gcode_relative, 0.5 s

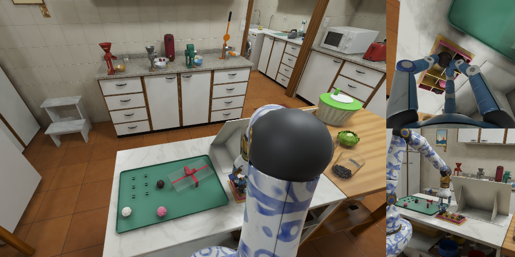R 386 -157 56, 0 1 -100, 100 -3 0, 14, tips 0 -34 146, 5 2 147, -5 1 147. Base. Camera 24 131 651, 77 -19 -61, -24 -97 0

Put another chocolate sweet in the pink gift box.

G91 G1 X0.0 Y0.0 Z-16.2 A0.0 B0.0 C0.0 S20.8
